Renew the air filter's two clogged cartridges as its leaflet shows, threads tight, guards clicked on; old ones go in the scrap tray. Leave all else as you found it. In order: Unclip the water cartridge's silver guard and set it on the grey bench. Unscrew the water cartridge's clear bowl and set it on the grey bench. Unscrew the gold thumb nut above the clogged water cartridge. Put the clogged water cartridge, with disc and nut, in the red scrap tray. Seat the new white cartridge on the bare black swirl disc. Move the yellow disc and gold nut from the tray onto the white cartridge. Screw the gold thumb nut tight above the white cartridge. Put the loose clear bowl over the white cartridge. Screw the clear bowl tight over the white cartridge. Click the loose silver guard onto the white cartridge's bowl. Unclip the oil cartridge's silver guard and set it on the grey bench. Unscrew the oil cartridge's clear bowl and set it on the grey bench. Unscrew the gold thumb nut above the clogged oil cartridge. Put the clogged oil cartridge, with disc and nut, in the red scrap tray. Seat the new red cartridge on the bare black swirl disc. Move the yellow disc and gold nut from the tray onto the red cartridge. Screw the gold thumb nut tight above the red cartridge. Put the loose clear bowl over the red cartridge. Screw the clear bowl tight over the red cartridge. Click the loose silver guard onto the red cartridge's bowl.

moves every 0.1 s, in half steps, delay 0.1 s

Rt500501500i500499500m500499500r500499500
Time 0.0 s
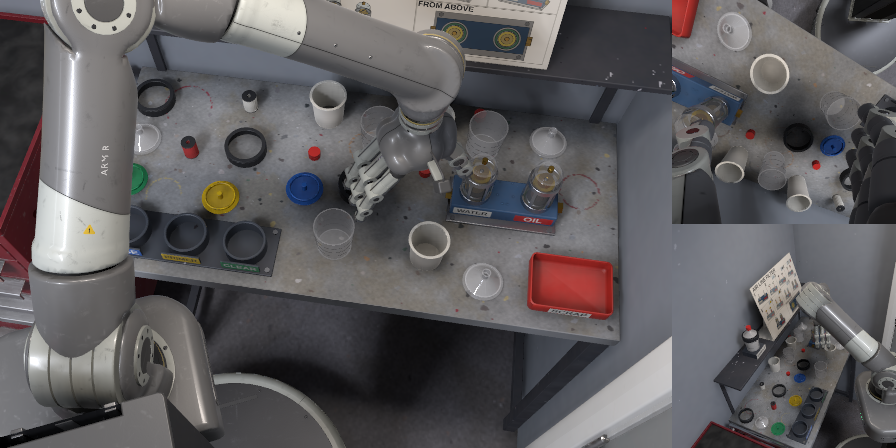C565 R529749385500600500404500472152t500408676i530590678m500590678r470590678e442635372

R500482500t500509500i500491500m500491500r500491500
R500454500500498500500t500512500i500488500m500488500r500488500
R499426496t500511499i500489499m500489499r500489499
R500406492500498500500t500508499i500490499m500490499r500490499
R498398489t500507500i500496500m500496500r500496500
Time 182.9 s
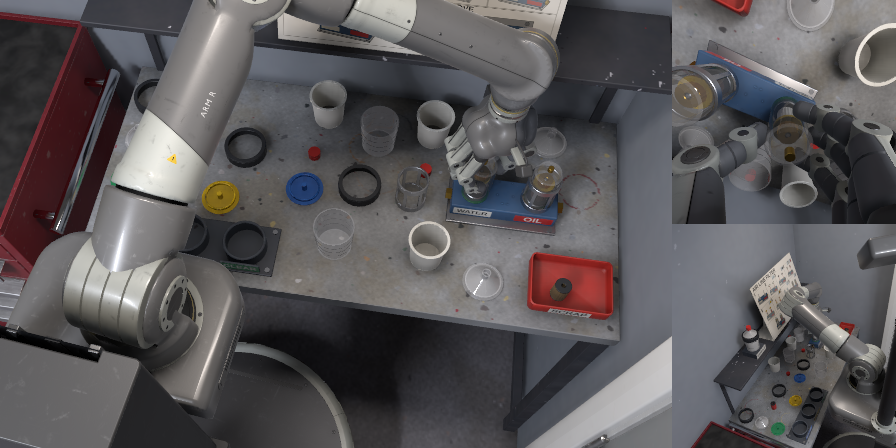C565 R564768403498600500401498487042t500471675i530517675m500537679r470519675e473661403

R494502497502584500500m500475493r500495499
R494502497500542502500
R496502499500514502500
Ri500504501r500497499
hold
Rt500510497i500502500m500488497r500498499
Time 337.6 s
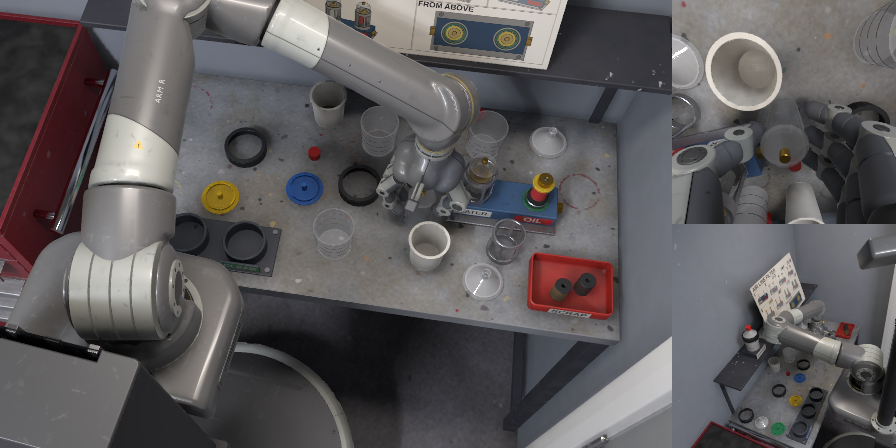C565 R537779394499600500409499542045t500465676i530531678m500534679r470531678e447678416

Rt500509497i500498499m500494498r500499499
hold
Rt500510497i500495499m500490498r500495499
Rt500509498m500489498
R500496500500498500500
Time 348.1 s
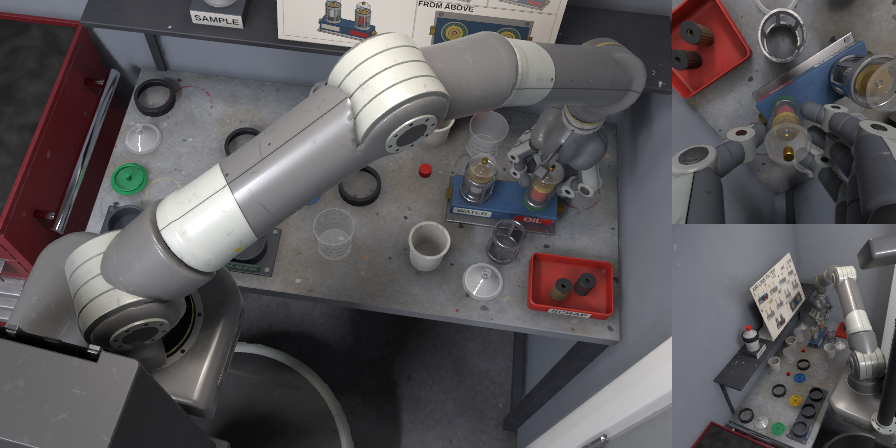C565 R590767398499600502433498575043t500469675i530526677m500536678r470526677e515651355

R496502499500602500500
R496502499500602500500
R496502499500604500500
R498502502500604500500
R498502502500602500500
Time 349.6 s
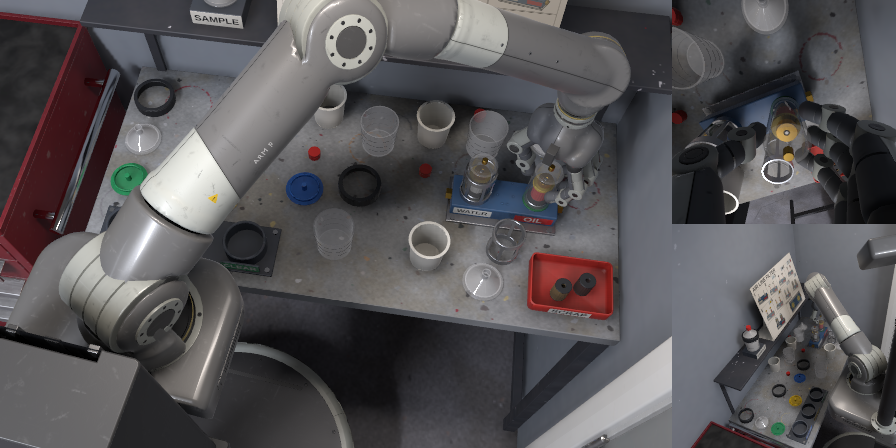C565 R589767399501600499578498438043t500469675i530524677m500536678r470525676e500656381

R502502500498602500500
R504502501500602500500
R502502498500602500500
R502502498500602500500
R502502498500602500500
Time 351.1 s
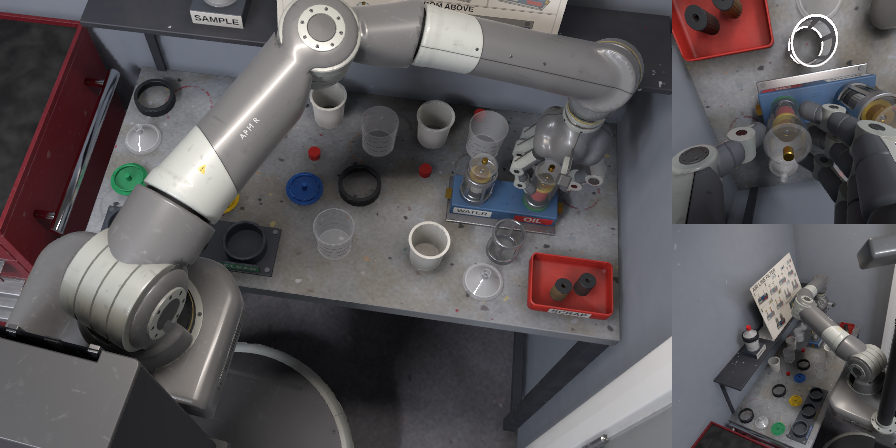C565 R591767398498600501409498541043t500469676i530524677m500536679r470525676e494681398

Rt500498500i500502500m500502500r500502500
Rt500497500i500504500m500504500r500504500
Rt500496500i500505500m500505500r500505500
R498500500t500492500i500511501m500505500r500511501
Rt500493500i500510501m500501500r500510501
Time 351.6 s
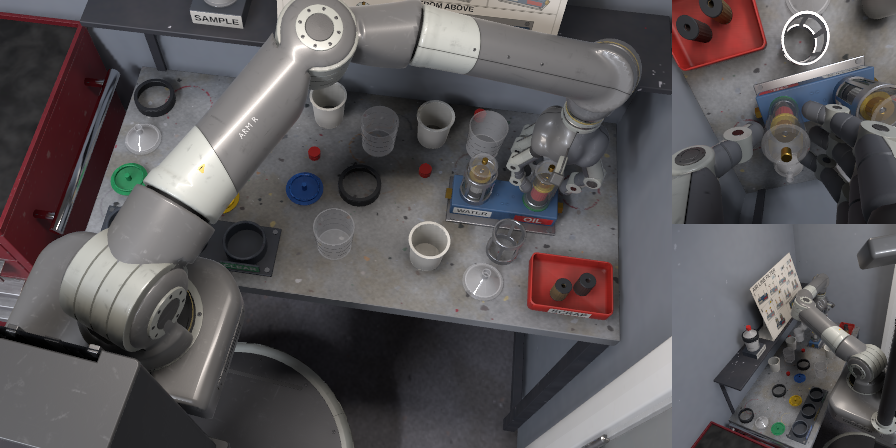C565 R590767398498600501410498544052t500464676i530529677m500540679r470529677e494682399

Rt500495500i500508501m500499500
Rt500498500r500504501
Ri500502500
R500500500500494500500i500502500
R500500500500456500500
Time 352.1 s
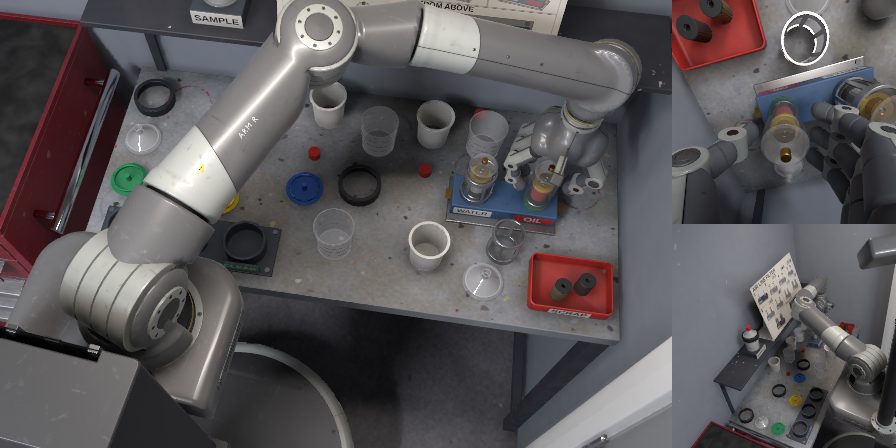C565 R590767398498600501410498544058t500459676i530538678m500540679r470539678e494682399

R500498500500416500500
R500498500500400500500
R500500502500398500500
R500500502500398500500
R500498502500398500500e505474487
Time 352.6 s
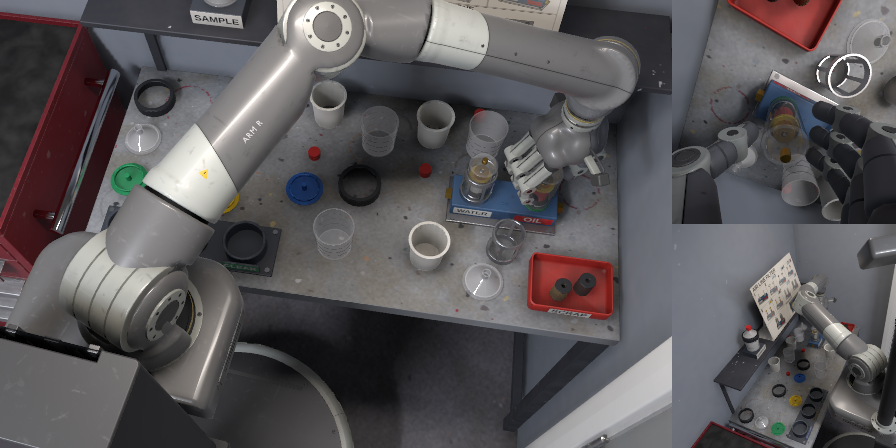C565 R590767399498600500407498464058t500459676i530539678m500540679r470539678e496675395

R498498500500398500500
R498500500500398500500
R498500500500398500500
R500498500500398500500
R500498500500398500500
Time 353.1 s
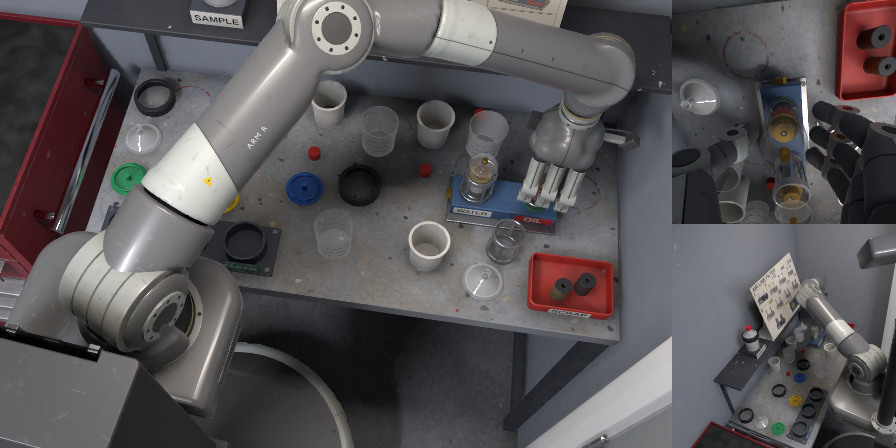C565 R590767399499600498479498402058t500459676i530539678m500540679r470539678e497667391

R498500500500398500500
R498500500500398500500
R498498500500400500500
R498500500500398500500
R500500498500398500500
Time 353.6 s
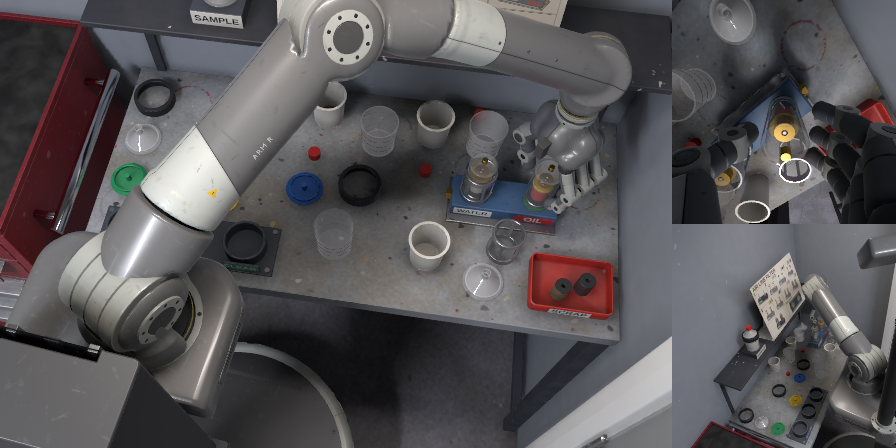C565 R589767399501600498570498429058t500459676i530539678m500540679r470539678e500659384

R500498498500398500500
R500500498500398500500
R498500500500398502500
R498500500500400502500
R500498498502400500500
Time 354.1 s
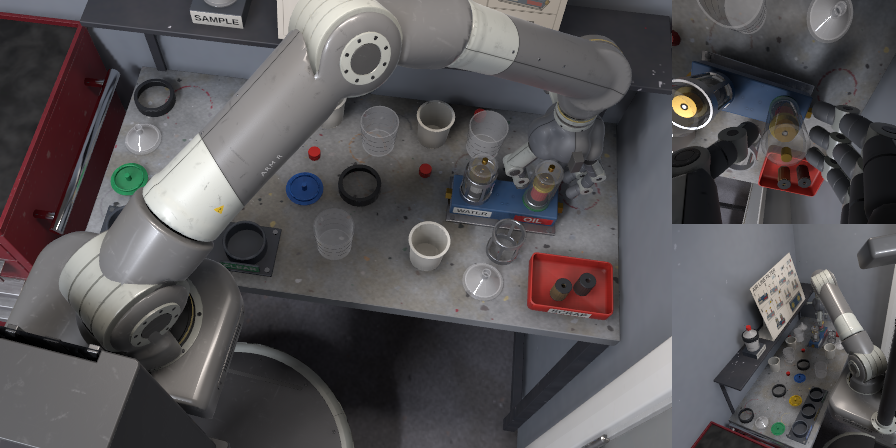C565 R589767399502600500598498520058t500459676i530539678m500540679r470539678e504653375

R500500498500398500500
R502498498500398500500e515496472
R502500500500398500500
R500500500500398500500
R500500500500398500500
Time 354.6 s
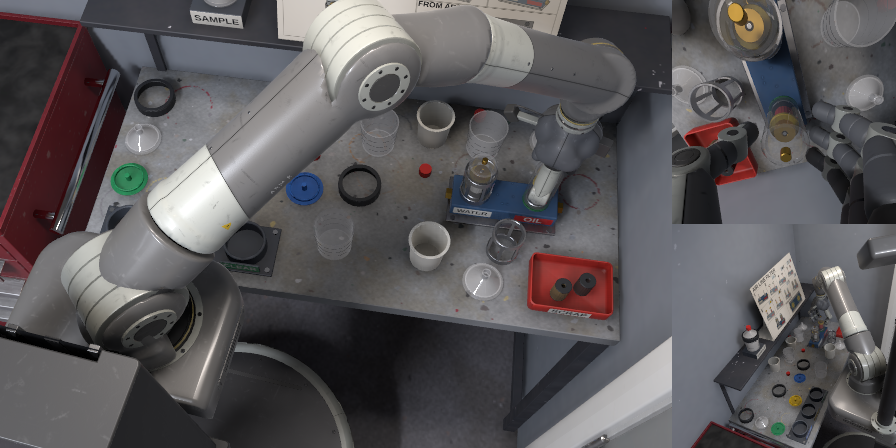C565 R590767398501600502537498593058t500459676i530539678m500540679r470539678e508650366

R502500500500398500500
R502500500500398502500
R500500498500398502500
R500500500500398500500
R500500500500398500500
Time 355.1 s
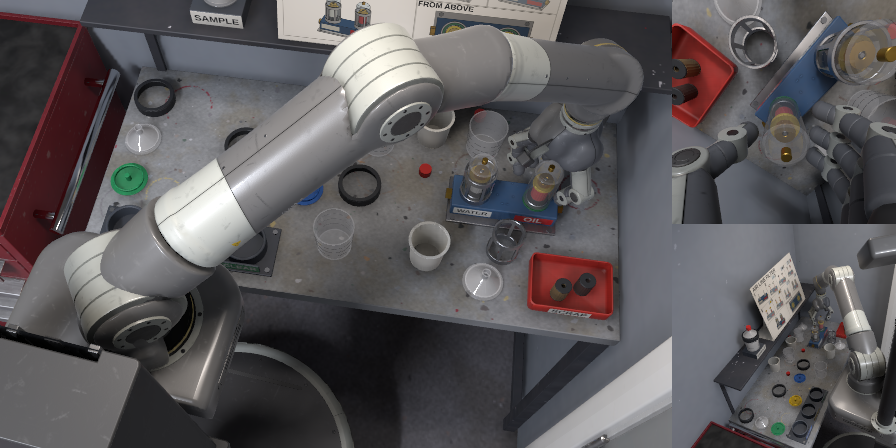C565 R590767398499600502443498582058t500459676i530539678m500540679r470539678e513651358

R500500502500400500500t500504500i500496500m500495499r500495500
R500500502500398500500t500512500i500489500m500487499r500488499
R502498500500404500500i500489500m500488500r500489500
R502500500500442500500t500502500i500500501m500499500r500499500
R504500499t500502499i500502500m500498499r500501500
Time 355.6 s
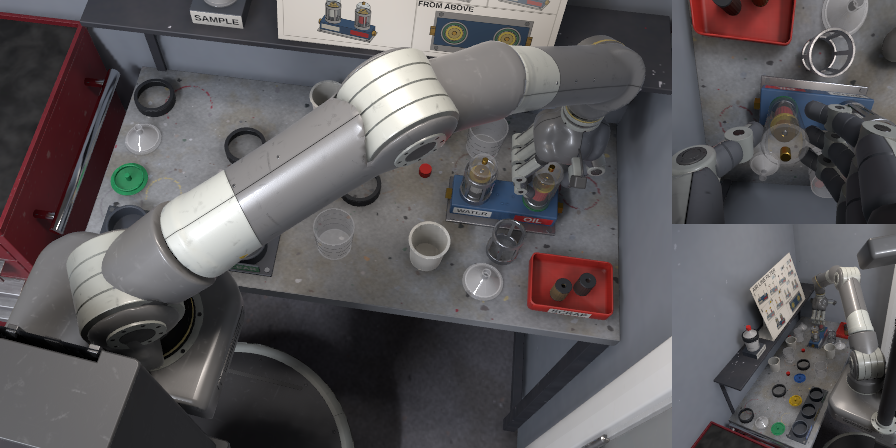C565 R590767399498600500400498504045t500466676i530530678m500534679r470529678e517653352

Rt500506498i500501499m500495498r500500499
Rt500509497i500497499r500497499
hold
Rt500510497i500495499m500490498r500495499
R500500500500506500500t500509498m500489498
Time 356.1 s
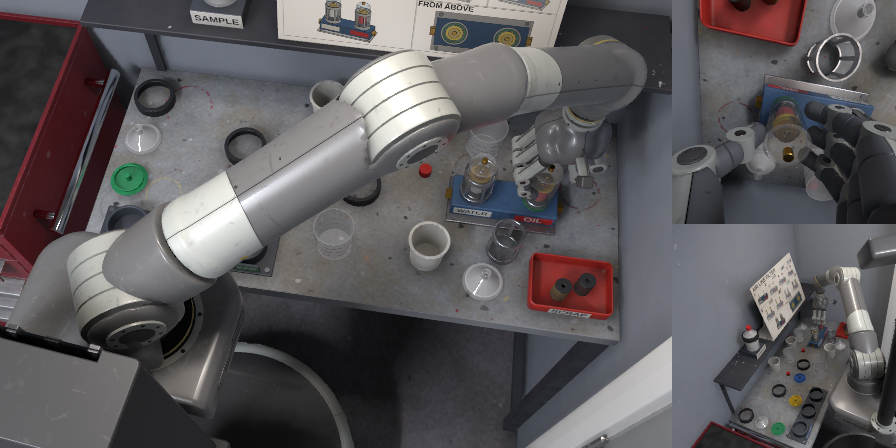C565 R591767399498600500400498502044t500468675i530530677m500536678r470529677e517653351

R498500498500544500500
R498500498500582500500i500498500m500488498r500498500
R498500498500600500500t500509498
R496500497500604500500
R496500497500602498500
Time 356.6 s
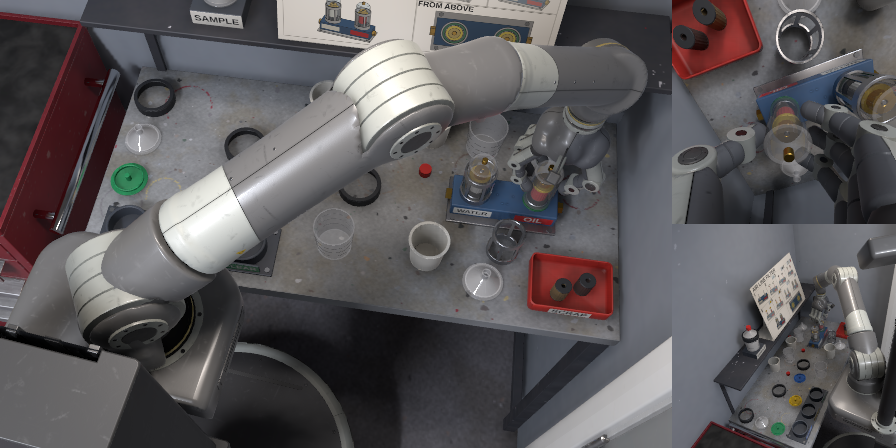C565 R591767398498600502420497560043t500469675i530526677m500536678r470524677e516652354

R496500497500602498500
R496500499500602500500i500499500m500486498r500499500
R496500499500602502500
R496500501498602500500
R496500501498602500500
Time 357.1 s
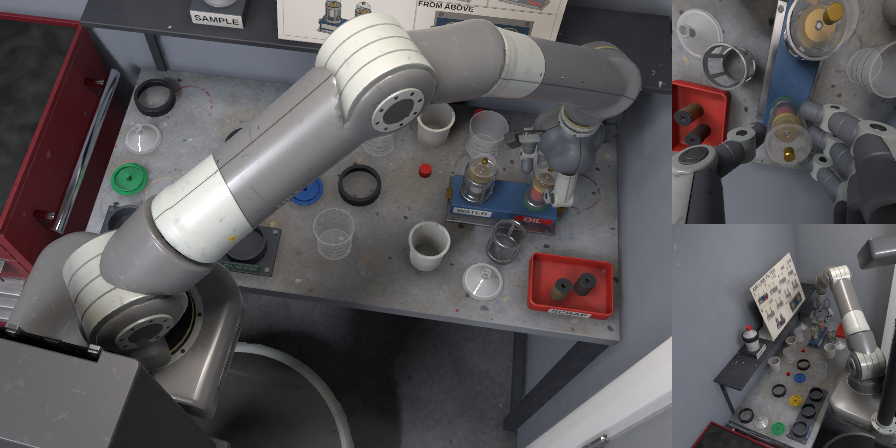C565 R590767398500600503506497600043t500469675i530525677m500536679r470524677e511650360

R498500502500604500500e478502539
R498500502500602500500
R498500502498602500500
R498500502498602500500
R500500502500602500500
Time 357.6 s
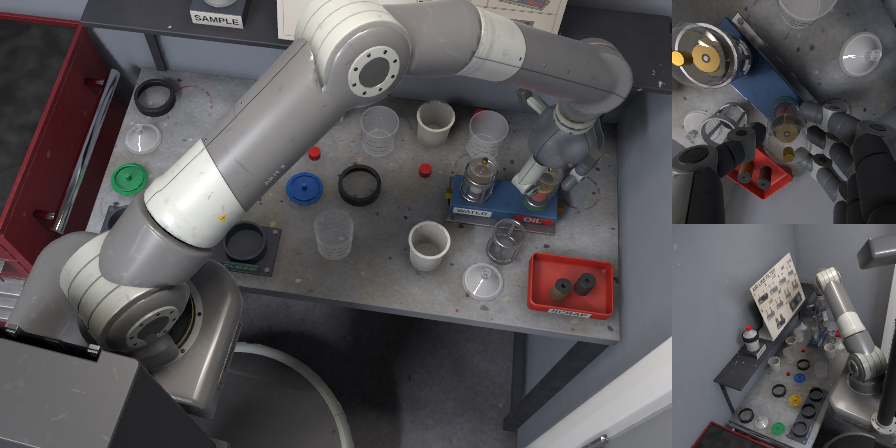C565 R589767398502600501587498550043t500469675i530525677m500536679r470523677e506651370

R500500502500602500500
R500500502500602500500
R502500502500604500500
R502500502500604500500
R502502502500602502500
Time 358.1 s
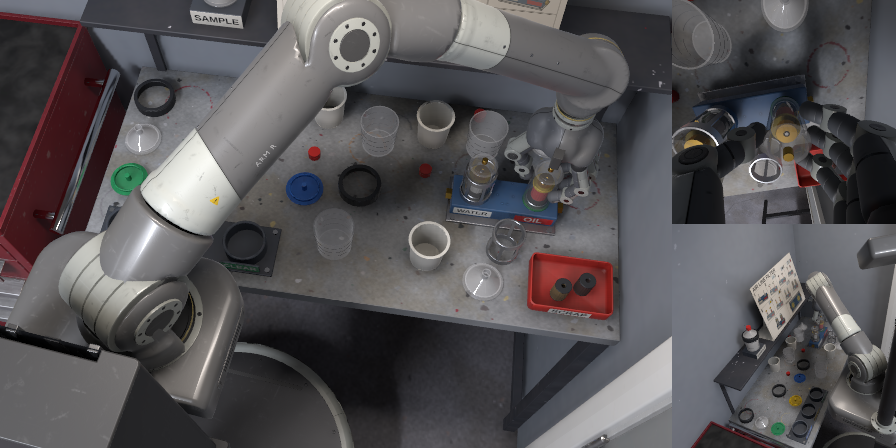C565 R589767399502600499589498454043t500469675i530525677m500535679r470523677e501655380

R502500500500602500500
R502500500500602500500
R502502500500602500500
R502500498500602500500
R502500498500602500500
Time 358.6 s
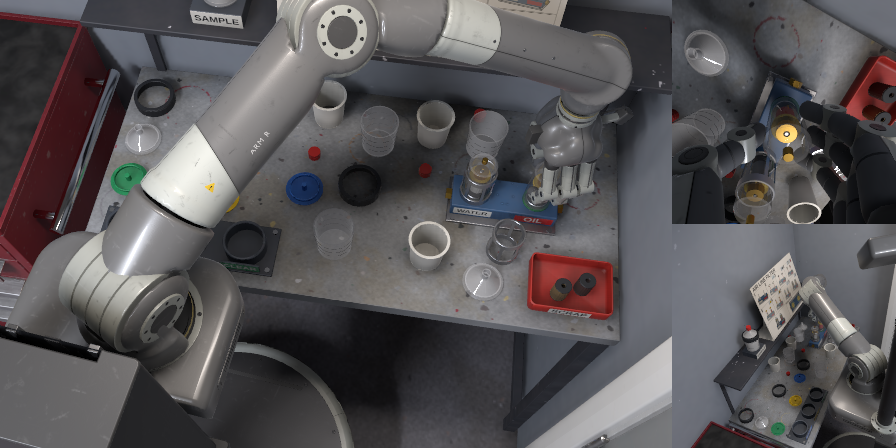C565 R590768399500600498511498401043t500469675i530525677m500535679r470523677e498662387

R502502498500602500500
R502500498500602500500e494536521
R503500496500602500500
R503502496500602500500
R501502496500602500500
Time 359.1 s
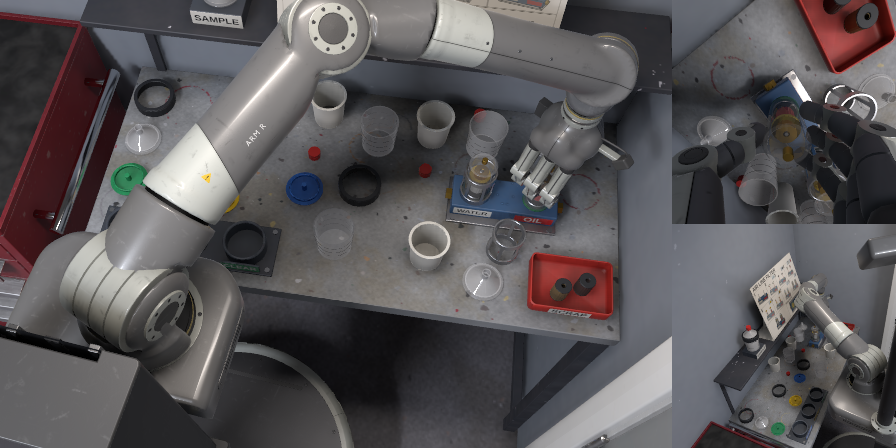C565 R590768399498600499423498436043t500469675i530525677m500535679r470523677e497672393

R501500496500602498500
R501500496500602498500
R499500496500602500500
R499500496500596500500t500508498i500499500m500490498r500499500
R498500498500558500500t500503499i500499500m500497499
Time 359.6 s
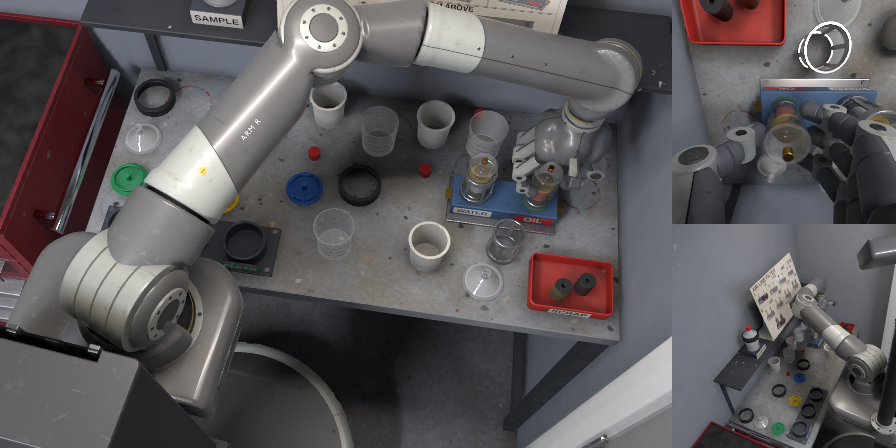C565 R591768398498600501404498528043t500469675i530525677m500535679r470523677e495679397

R496500501500520500500t500499500i500501500m500501500r500501500
Rt500498500i500503500m500502500r500503500
Rt500497500i500505500m500503500r500505500
Rt500496500i500505500m500505500r500505500
Rt500492500i500510501m500505500r500512501
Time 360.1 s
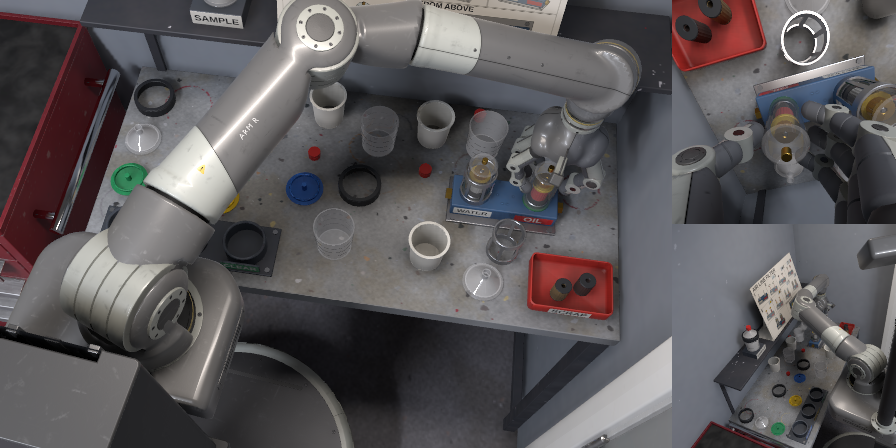C565 R590768398498600501411498545049t500465676i530528677m500538679r470526677e494682399

Rt500492500i500509501m500501499r500511501
Rt500496500i500508501r500509501
hold
R500500500500476500500
R500500500500434500500e503484493
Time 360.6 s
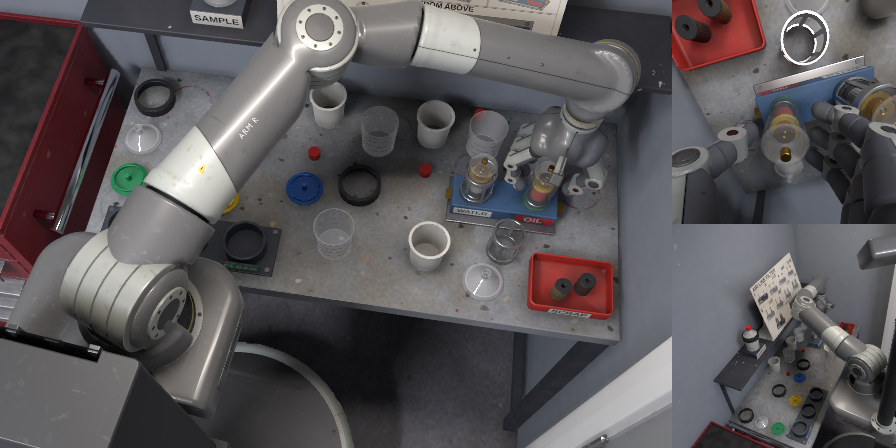C565 R590768398498600501409498542057t500459676i530538678m500539678r470538678e494682399

R500500500500406500500
R500498502500398500500r500501500
R500498500500398500500
R500498500500398500500
R500500500500398500500
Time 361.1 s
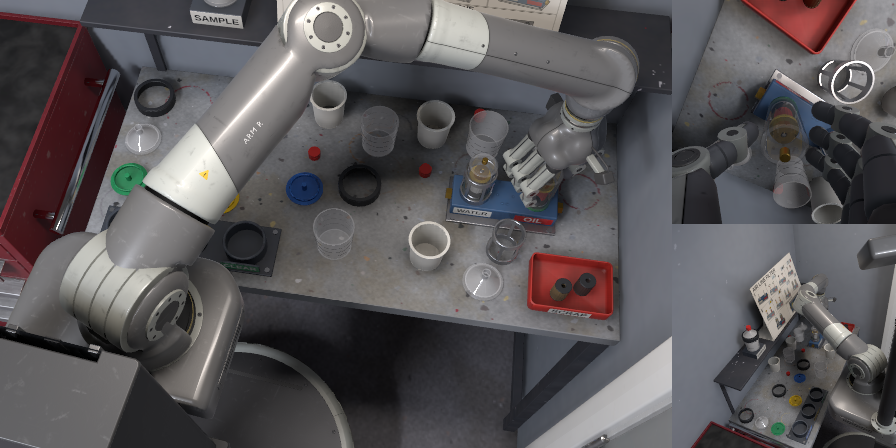C565 R590768399498600499411498455057t500459676i530538678m500539678r470539678e496675395

R500500500500398500500
R498500502500398500500
R498498500500398500500e505474485
R498498500500398500500
R500500502500398500500
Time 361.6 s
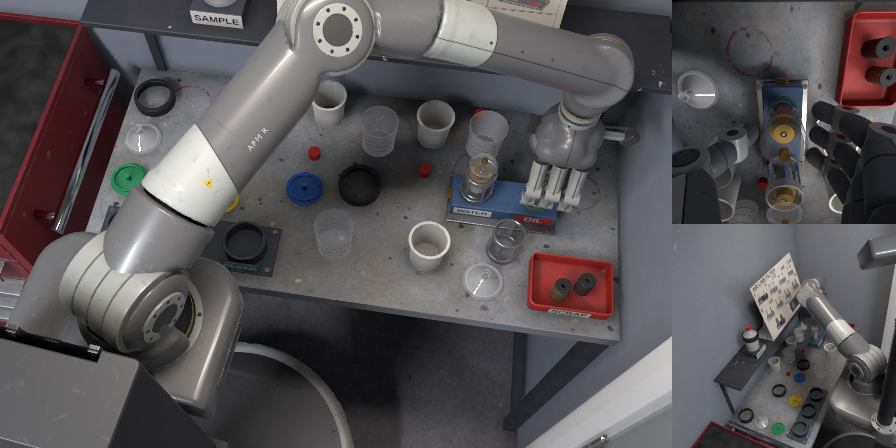C565 R590768399499600498488498401057t500459676i530538678m500539678r470539678e498666390

R500498500500398500500
R498500498500398500500
R498500500500398500500
R498498500500398500500
R498498498500398502500
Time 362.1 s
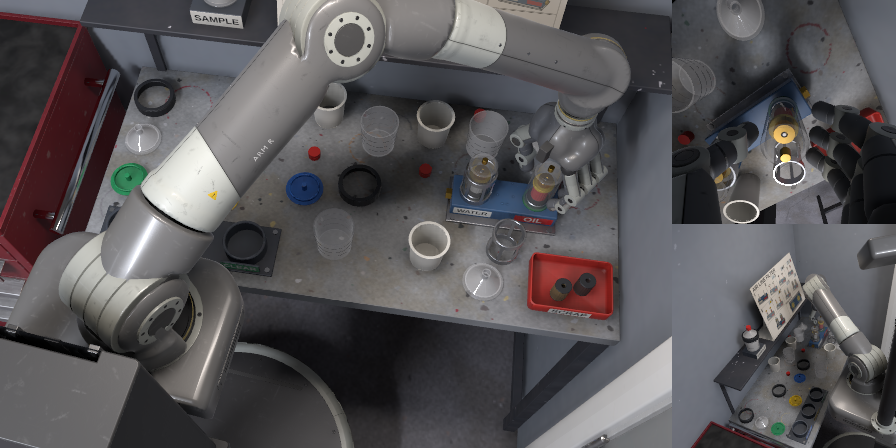C565 R590768399502600498577497436057t500459676i530538678m500539678r470539678e500658383

R498500498500398502500
R500500500500398500500
R500500500500398500500
R500498498500398500500
R500498498500398500500
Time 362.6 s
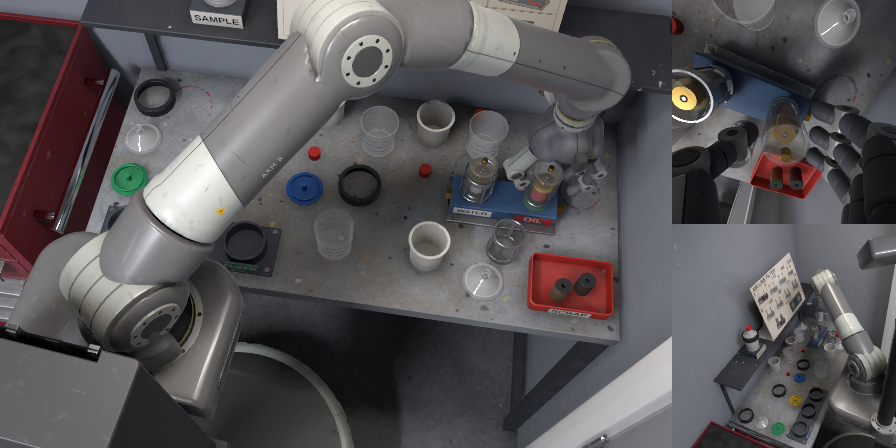C565 R590768399502600500596498529057t500459676i530538678m500539678r470539678e504653374

R500500498500398502500
R500500500500398502500
R502500500500400500500
R502500498500398500500
R500500498500398500500
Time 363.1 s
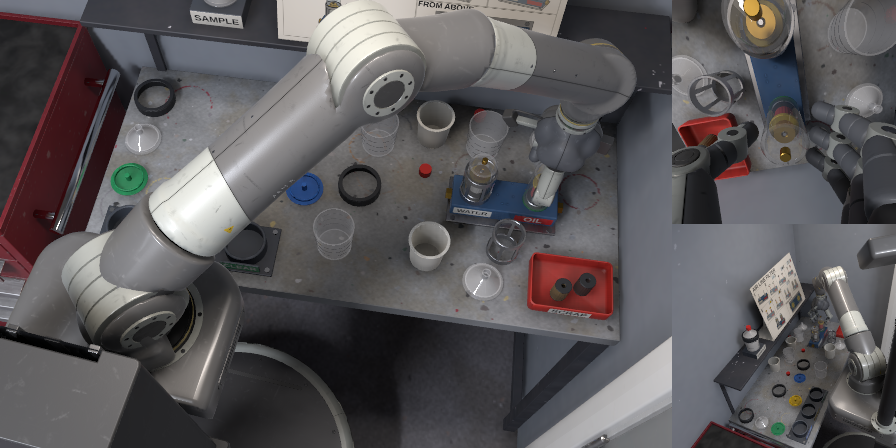C565 R590768398501600501528498596057t500459676i530538678m500539678r470539678e509650365

R500500500500398500500
R500500500500398500500
R500500500500398502500e514506480
R500500500500398502500
R502500502500398500500
